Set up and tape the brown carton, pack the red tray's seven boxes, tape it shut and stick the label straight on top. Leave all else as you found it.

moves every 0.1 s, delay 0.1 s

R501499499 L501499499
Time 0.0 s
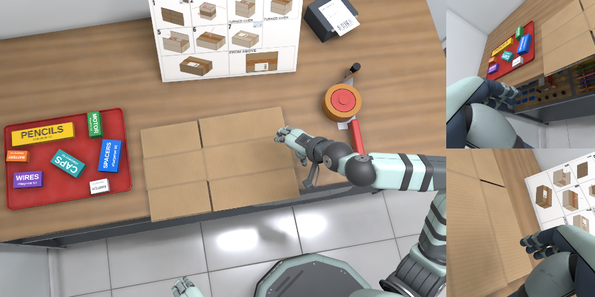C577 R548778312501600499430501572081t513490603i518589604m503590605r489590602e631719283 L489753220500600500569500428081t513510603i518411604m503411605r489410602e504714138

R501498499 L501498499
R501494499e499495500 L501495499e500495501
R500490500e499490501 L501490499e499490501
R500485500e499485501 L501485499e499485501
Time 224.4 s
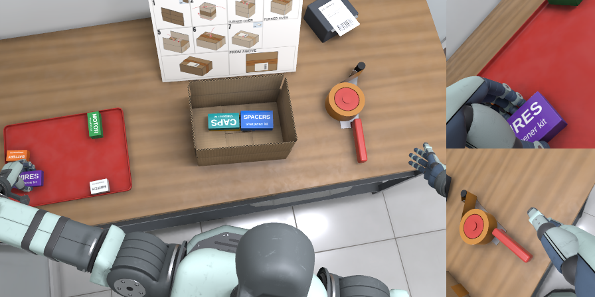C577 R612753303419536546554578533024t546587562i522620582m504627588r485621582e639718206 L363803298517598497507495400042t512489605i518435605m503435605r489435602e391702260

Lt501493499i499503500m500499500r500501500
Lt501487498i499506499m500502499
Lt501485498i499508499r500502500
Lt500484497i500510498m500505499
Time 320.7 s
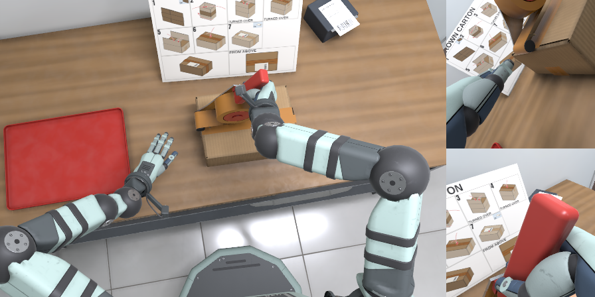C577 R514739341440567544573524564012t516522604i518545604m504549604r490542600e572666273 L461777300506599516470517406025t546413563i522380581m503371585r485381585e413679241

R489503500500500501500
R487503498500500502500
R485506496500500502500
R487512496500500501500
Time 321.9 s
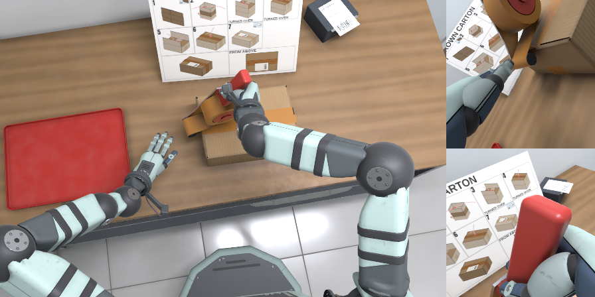C577 R505737341434562543571532563013t509522603i518545604m504551605r490547601e568669275 L460777300506599516470516406025t546413563i522380581m503371585r485381585e413679241

R506487497500499501500t498525491m500484492r501494497
hold
hold
Rt501526491m503483491
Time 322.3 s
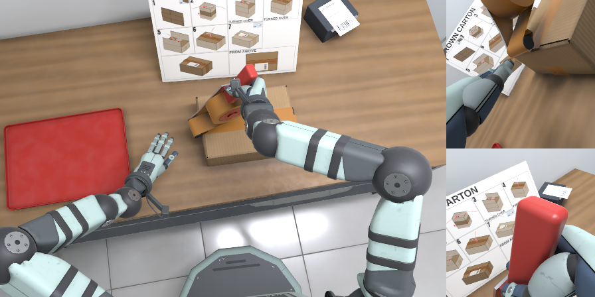C577 R507732340433561543570533563013t507522603i517545604m500550605r490547601e572666272 L461777300505599516470517406025t546413563i522380581m503371585r485380585e413679241

hold
R503498497 L502498498
R505497496t503527490i500493497m498487493 L503498498
Rm496488494
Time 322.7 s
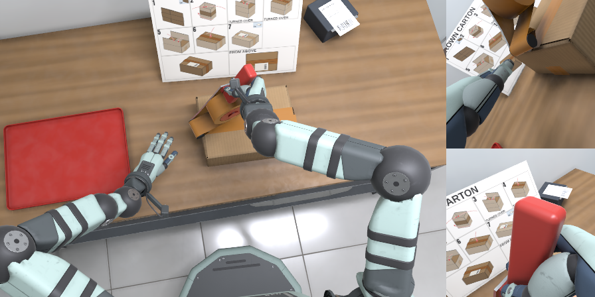C577 R507732340433561543570532563014t506521603i517544604m509551605r490547601e572666272 L461777300506599516470517406025t546413563i522380581m503371585r485380585e413679241

R503498499t505526491 L501499498
Rt506526491m497486493
Ri499495498m499486492r501493497 Lr500498497
R503498498
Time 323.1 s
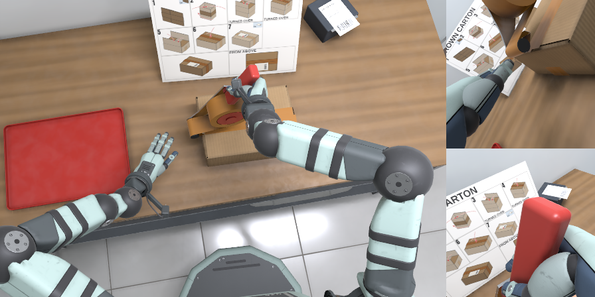C577 R508732340433561543570532563010t508524603i518543603m503550605r489548601e573666272 L461777300506599516470517406025t546413563i522380581m503371585r485380584e413679241

R522498500500501501500
R547497503500501502500t504523491i500496499m501486492r501492496
R562497504499500503500
R565498503499499503500
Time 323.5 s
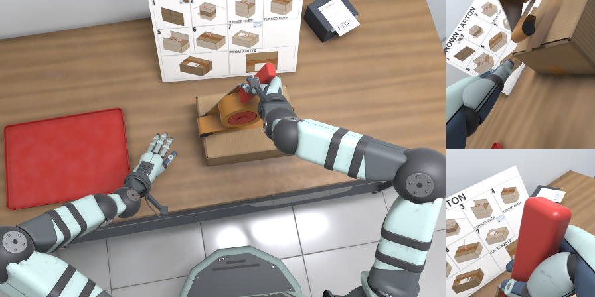C577 R520731342433560544570533563009t510525603i517543603m503549604r489548601e581665271 L460777300506599516470517406025t546413563i522380581m503371585r485380585e413679241

R563498503499500503500 L502499499
R561497504499500502500
R559497504499500502500
R560498504499500503500
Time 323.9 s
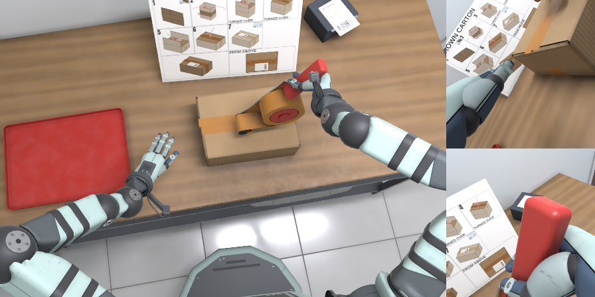C577 R547731344431558543569536562008t511525603i517543604m502548604r489548600e606669265 L461777300505599516469517406025t546413563i522380581m503371585r485380585e413679241

R561498504500500503500
R562497504500500503500e538523477
R561497504
R560498504499500503500
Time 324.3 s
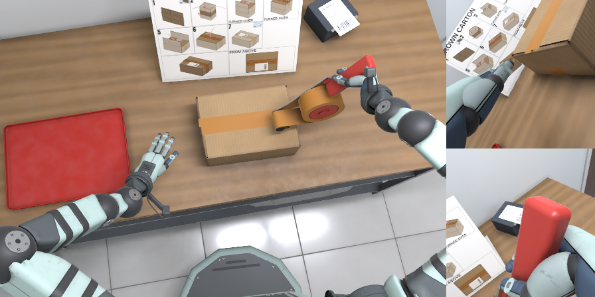C577 R573730346428555543568539562008t511525603i517543604m502548604r489548600e625677254 L461777300505599516469517406025t546413563i522380581m503371585r485380585e413679241

R554507503498499503500
R547518502496498503500
R543525501495498503500
R543526501495498504500t503521492m502487493r502491496
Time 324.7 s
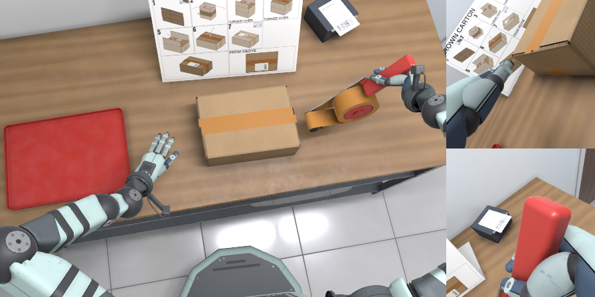C577 R596736348425554539565544562008t511525603i517543604m502548604r489548600e634685247 L461777300505599516469517406025t546413563i522380581m503371585r485380585e413679241

R543526501494498504500
R542525500494498503500
R524513497500490497500m498492495r501491495
R503499492506480489500
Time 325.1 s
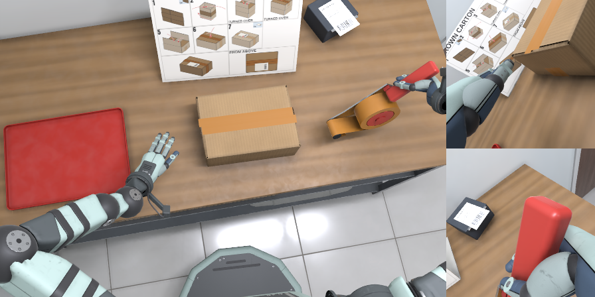C577 R614747349422554532560551561006t512526603i517543604m506546603r490548601e636691248 L461777300505599516469517406025t546413563i522380581m503371585r485380585e413679241

R490489490509475485500
R487487488510473485500t502524491i499493498m501486494
R486488488510472485500
R487489489509473485500
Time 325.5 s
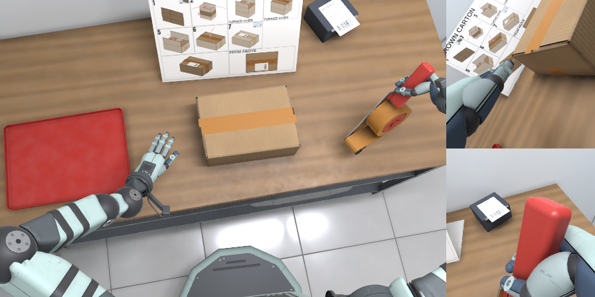C577 R611745344426566511540530587004t513527603i517542604m501545604r489548600e636689247 L461777300505599516470517406025t546413563i522380581m503371585r485380584e413679241

R490491491509472487500
R492495492508470490500t500521491i500493497m503489493
R493497492507469492500
R493497492507468492500
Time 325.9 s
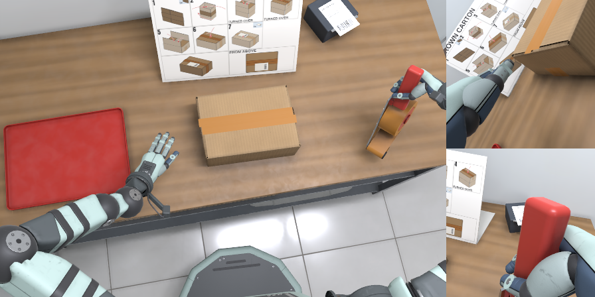C577 R608743341437577494508515599002t514528603i516542604m502543604r489547600e634686248 L461777300505599516469517406025t546413563i522380581m503371585r485380584e413679241

R493497492508469492500t499521491i500494498m500492495r502491495
R493497492508469492500
R492497491508469492500
R492497491508469491500t498521492m503491494
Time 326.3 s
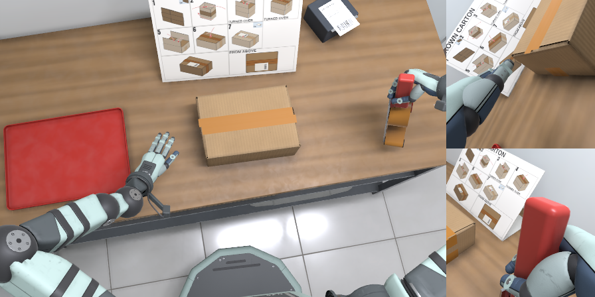C577 R606743338453585476463505593002t514528603i517542604m501542603r490547599e628684255 L461777300505599516469517406025t546413563i522380581m503371585r485380584e413679241

R493500492509471489500
R494504494510474487500
R494506495511476486500 Lr500498497
R494506494512477486500
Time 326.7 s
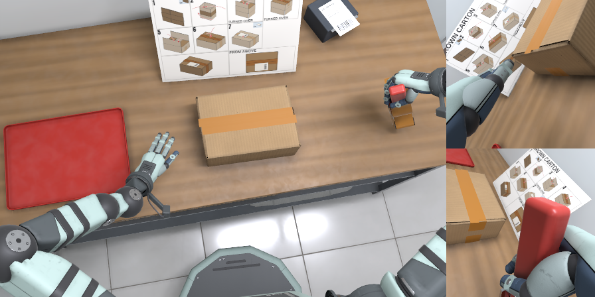C577 R604745335481595473425504566002t513527603i517542604m502542603r490547599e622681261 L461777300505599516470517406025t546413563i522380581m503371585r485380584e413679241

R494506494512477486500
R495506494512476486500
R495506494512476486500 Lr500498497
R495507494512477486500
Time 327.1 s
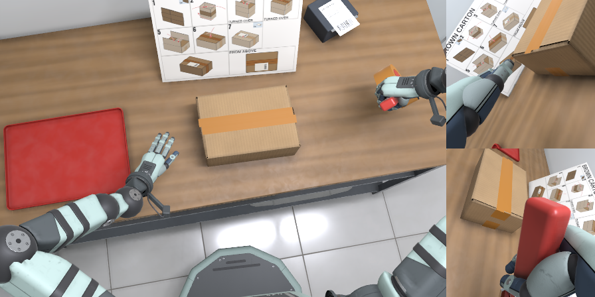C577 R603749333507599488408511537002t513527603i517542604m502542603r490547599e615675263 L461777300505599516470517406025t546413563i522380581m503371585r486380584e413679241

R495507493512477486500t497522491e485486501
R496508493512476487500e485487500
R497519493517479489500e491490499
R498533494524483493500e501496497
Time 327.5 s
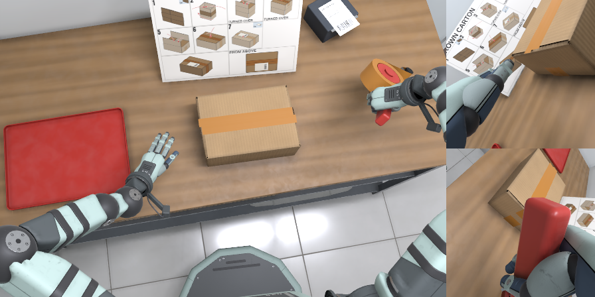C577 R602753332526596511403525506002t513528603i517542604m502542603r490547599e609669263 L461777300505599516470517406025t546413563i522380581m503371585r486380585e413679241

R500542494527484495500
R501543495528484496500
R500544496528484496500
R500545496528484496500
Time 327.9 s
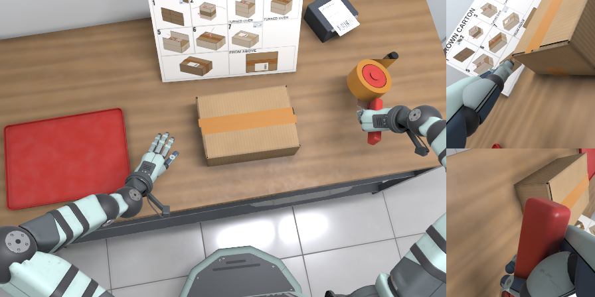C577 R602771331524582551405532493002t513528603i517542604m502542603r490548599e611670262 L461777300505599516469517406025t546413563i522380581m503371585r486380585e413679241

R500545496528485496500t496521491
R501545496527485497500e524554507
R501542497519491500500e521556505
R502539498509498504500e512550505
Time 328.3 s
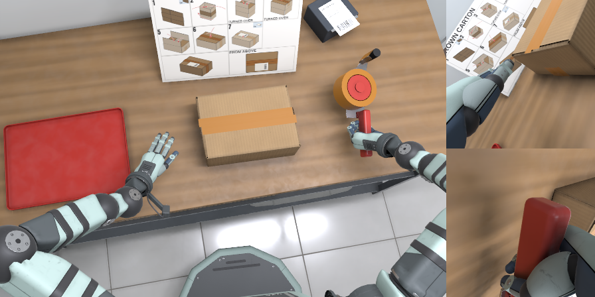C577 R601788331514560579409540486002t513528603i517542604m502542603r490548599e619687266 L461777300505599516470517406025t546413563i522380581m503371585r486380585e413679241

R501529499504501505500
R500519498
R499507498
R499501498
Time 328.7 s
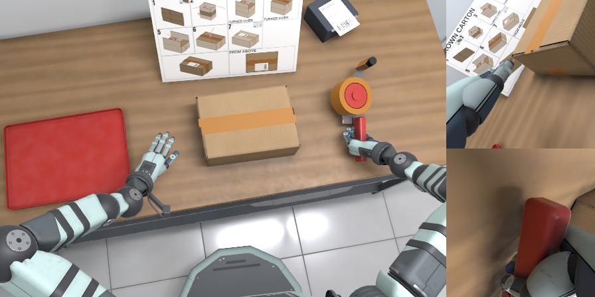C577 R602802331510554583408537487002t513528603i517542604m502542603r490548599e622702268 L461777300505599516469517406025t546413563i522380581m503371585r486380584e413679241

hold
hold
hold
R499498499502500501500
R499499499501500501500t497513496i500496499m502494497r501494497
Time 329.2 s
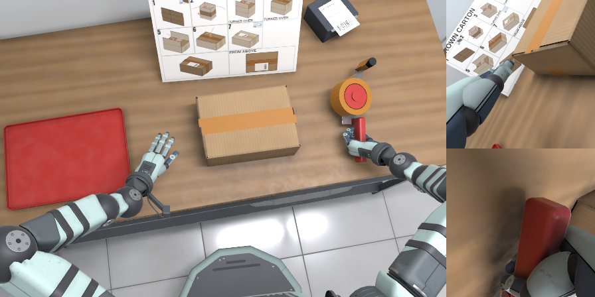C577 R602803331510554583408537487002t513528603i517542604m502542603r490548599e622703268 L461777300505599516469517406025t546413563i522380581m503371585r486380584e413679241

Rt499502500i500499500m500499500r500499500
Rt500499500i500500499m499500500r500501500
Ri500500499m500501499
Rt499500500m500500499r500501500
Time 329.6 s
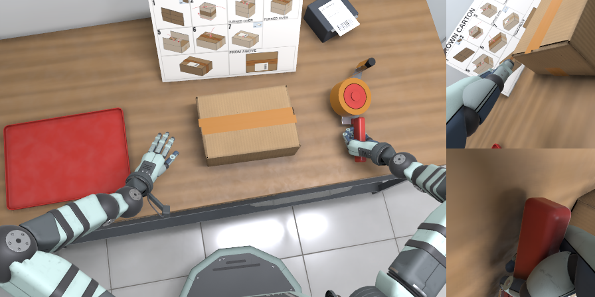C577 R602803331510554583408536487005t513526603i517544605m502544605r490549600e622703268 L461777300505599516469517406025t546413563i522380581m503371585r486380584e413679241

Rt499500500i500501500m500500499r500501500
Rt500496499i500504500m499502498r500503500
Rt500492501i500513501m499510499r500510501
Rt500486501i500518501m500516499r501511502
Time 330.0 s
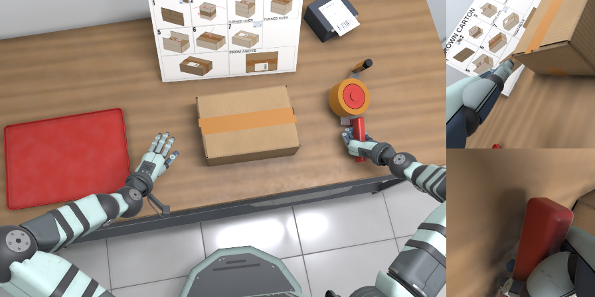C577 R602803331510554583408536487010t512524603i517545604m501548605r489552600e622703268 L461777300505599516469517406025t546413563i522380581m503371585r486380584e413679241

Rt500483501i500517501m501514498r501516502
Rt500482500i501513501m503516498r500513501
Rt500493500i501507500m502508500r500508500
Rt500501500m501502501
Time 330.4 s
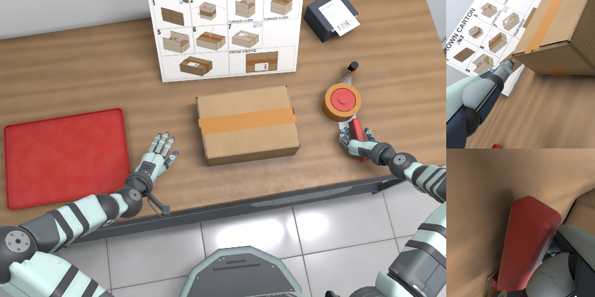C577 R602802331510554584407536488046t513506604i517565605m502566604r490568602e622703268 L461777300505599516470517406025t546413563i522380581m503371585r486380584e413679241

Rt500506501m500498502r500499500
Rt500506500m500498501r500498500
R500499498
R500492498
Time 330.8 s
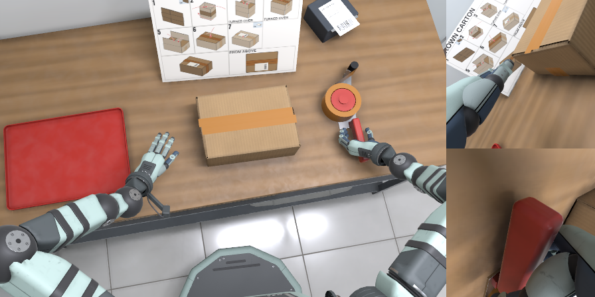C577 R602803331510553584407536488048t512508605i518568605m503569605r490570602e622703268 L461777300505599516469517406025t546413563i522380581m503371585r486379584e413679241

R500476499r500499500
R499463499
R499458498
R499463498
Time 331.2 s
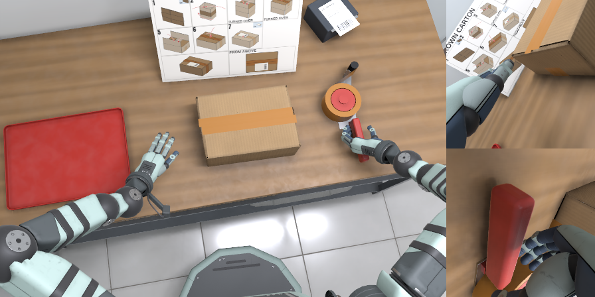C577 R602796331510553584407536488045t513510604i518568605m503568605r490569602e623696266 L461777300505599516469517406025t546413563i522380581m503371585r486379583e413679241

R499479499
hold
hold
hold
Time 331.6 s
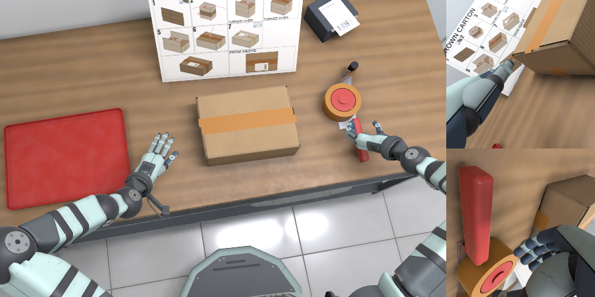C577 R602784331510554584407536488045t513510604i518568605m503568605r490569602e623687263 L461777299505599516470517406025t546413563i522380581m503371585r486379583e413679241

hold
hold
R498499499
hold
hold
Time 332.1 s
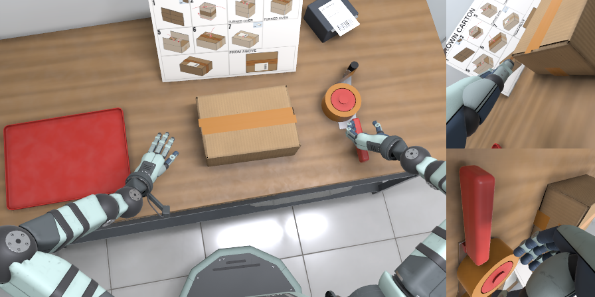C577 R602784331510553584407536488045t513510604i518568605m503568605r490569602e623687263 L461777300505599516469517406025t546413563i522380581m503371585r486379583e413679241

hold
R489487505492510507500t500499500i500501500m500501500r500501500
R479476511484520513500t500495500i500505500m500505500r500505500e490479499
R474470514481524515500t500492500i500508500m500508500r500508500
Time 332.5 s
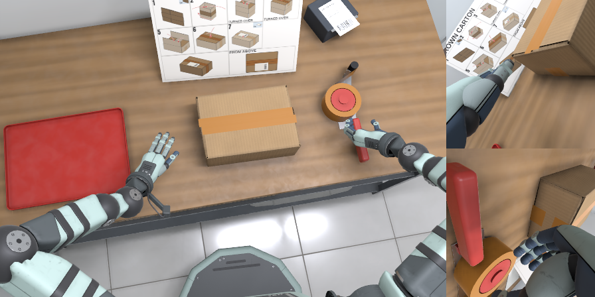C577 R599781333514561578404529495046t513510604i518569605m503569605r490569602e622685263 L461776300505599516469517406025t546413563i522380581m503371585r486379583e413679241

R475471513481525516500t500490500i500510500m500510500r500510500 Lr500499498
R476471513481525516500t500492500i500508500m500508500r500508500
R478473514481525516500
R478473514481525517500
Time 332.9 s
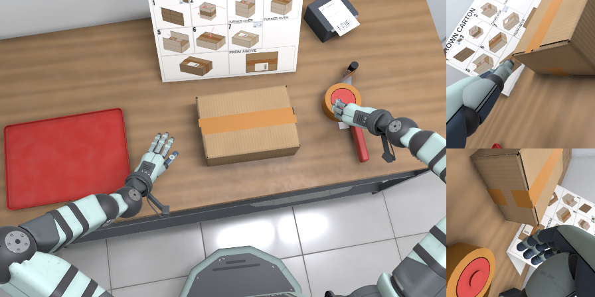C577 R588770338521583551404509525067t512500604i518580605m503579605r490580602e616676263 L461777300505599516470517406025t546413563i522380581m503371585r486380584e413679241

R476476515481524516500t500499500 L504499497499499500500
R467490519484520513500 L524498488494495501500
R456507523487516511500 L546496478489492502500
R453517526489515510500 L558495474486491503500
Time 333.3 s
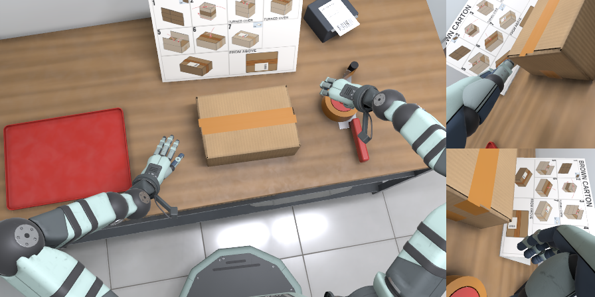C577 R575764345514597522416501554070t512498604i518580605m503580605r490581602e609674267 L467776296504599510474510404025t546413563i522380581m503371585r486380584e417677245

R453518526490515510500 L560495473485490504500r499498497
R452516525490514510500 L558495471485489503500
R454516522491513509500 L553497472486490503500
R469520512494508505500 L532509482491493502500r500498497
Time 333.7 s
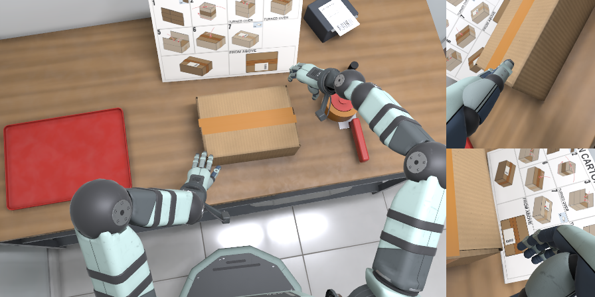C577 R554773356503600503429500571070t512498604i518580605m503580605r490581602e594685279 L492775284499599488487488402025t546413563i522380581m503371585r485380585e454663257

R487526503 L510523493
R497529499 L499530499
R498528498501500500500 L498529502
R496517494 L499517504
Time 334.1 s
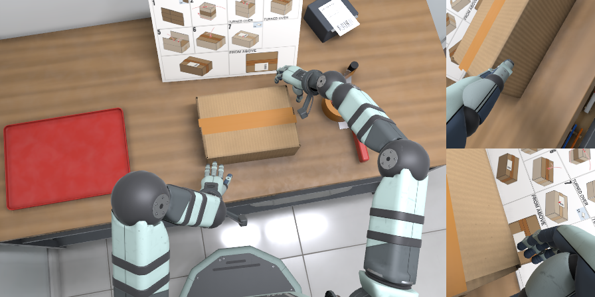C577 R548783358500600499432501574070t512498604i518580605m503580605r490581602e587696284 L497783281498598482492482402025t546413563i522380581m503371585r485380585e468668262

R495505488501501500500 L497505506500501500500
R501498482501506500500 L485499512500507500500
R508498478500511500500e515488494 L472499517500512500500
R510499476500514500500e517488493 L467500522500514499500
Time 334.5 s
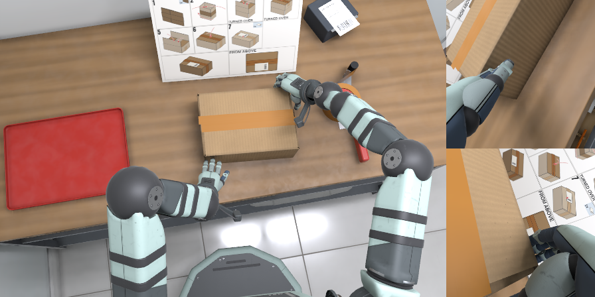C577 R549787353500600500437500578070t512498604i518581605m503580605r490581602e588695284 L493788285497598482485482403024t546413563i522380581m503373587r485380585e465672265

R508499475500514500500e515488493 L468500525500515500500
R507499474500514500500 L471500527500515500500
R507499474500514500500 L475500528500515500500
R506499474500514500500 L478499530500516500500m501498498
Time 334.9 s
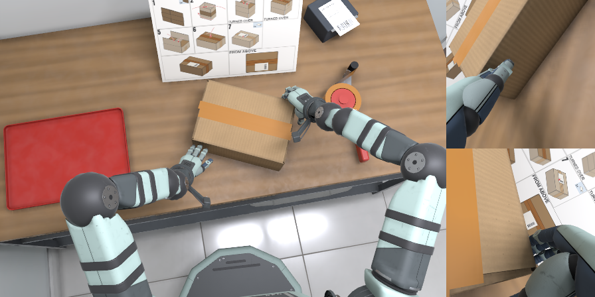C577 R552787343500600500456499590070t512498604i517581605m503580605r490581602e595689280 L480788297494598483465482408024t546413563i522380581m503373587r485380585e447674263

R503500474500513500500 L481499532500516500500
R501500474499514500500 L485499533500515500500
R499500473499514499500i500499500 L487499534500515500500
R497500473500514499500 L491499535501515500500
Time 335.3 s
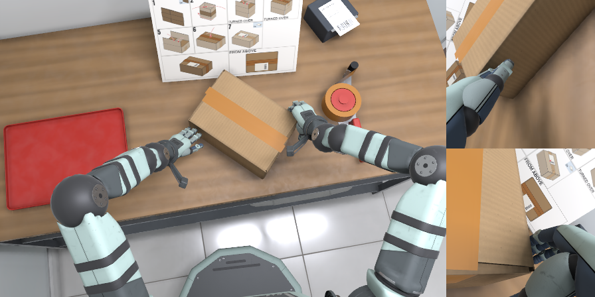C577 R554787332500600500476500597070t512498604i517581605m503580605r490581602e597685278 L473788311490598485445482419024t546413563i522380581m503372587r485380585e441678263

R495500474500514500500i501499501 L494500535501515500500m502498498
R494500474500514500500i501499501 L497499534500515500500
R492500474499514500500 L500499535500515500500m502497497
R490500475499514500500 L504499535500515500500
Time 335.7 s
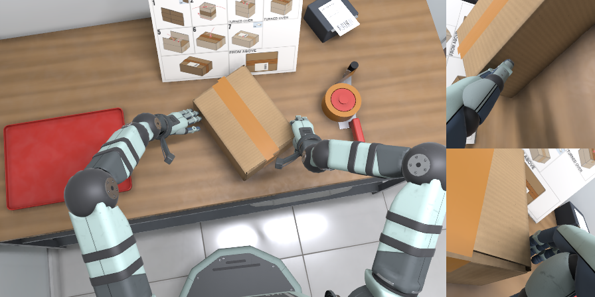C577 R552787321500600500497500600070t512498604i517581606m503580605r490581602e593683279 L470788327487598487428482433024t546413563i522380581m503372587r485380585e444685267

R488500476500514500500i501499500e471503507 L507499534500515500500
R487501477500513499500 L509499532501514500500m502497496
R487501478499512499500 L510499529501513499500
R493500482500508500500 L505499517501509499500m502497496
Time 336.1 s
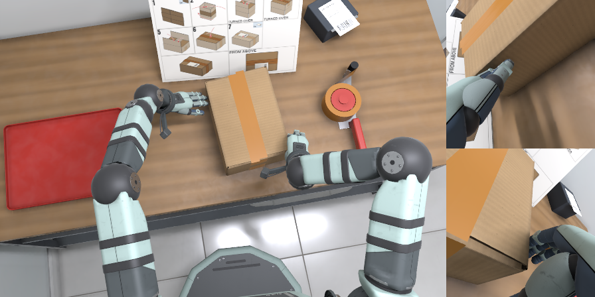C577 R548787312500600500517500599069t512498604i517580606m503580605r490581602e581683281 L473788342484598490415482450025t546413563i522380581m503371586r485380584e451699272

R502499487500504500500i501500500 L497498505501504500500m502498497
R506490492i501500500 L494487499m501499499
R505477495 L496476498m499502502
R502470497i500501500 L499469498m499503503
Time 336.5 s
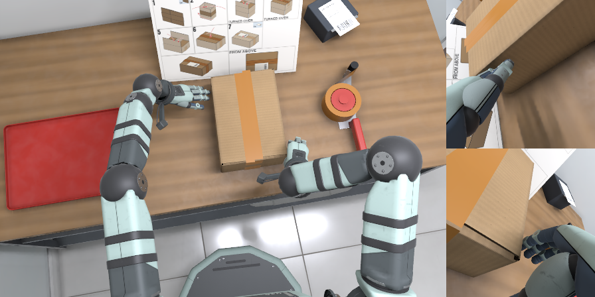C577 R548784307500600500522500597069t512498604i518580606m503580605r490581602e577681281 L472785345484598492412482455026t546413563i522380581m505368582r485380584e453706273

R500470497i499501500 L499470497m499502503
R500480498 L499479498
R500492499
Lm499500500
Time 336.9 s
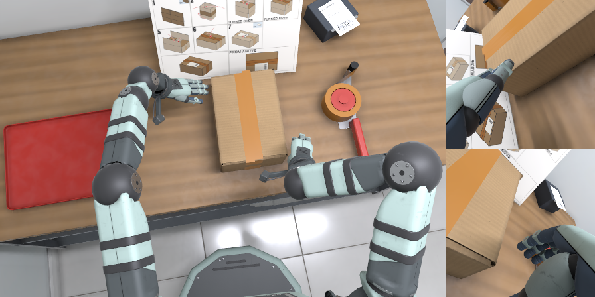C577 R548774306500600500522500597070t512498604i518581606m503580605r490581602e580672276 L472775345484598492412482455025t546413563i522380581m504370585r485380584e452697272

Lm499499498
hold
Lm500499498
R501499498 L500498497m500499498r500498497
